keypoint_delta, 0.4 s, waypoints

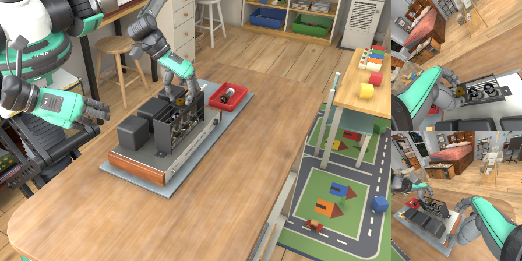R -252 469 702, 24 71 67, 94 0 -33, 65, tips 15 7 124, 24 87 125, 6 87 125, -10 40 66, -22 39 60. L -46 547 879, -1 100 0, -97 -1 23, 32, tips 15 -23 125, 24 -70 126, 6 -70 125, -10 -41 66, -21 -40 59. Base. Camera 738, 0 60 80, 100 0 0

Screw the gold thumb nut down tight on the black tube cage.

R500500500496500501504500498t500500500i500501500m500500500r500500500l500500500 L500501500505501455492501550t500501500i500499500m500500500r500500500l500500500 B500500500
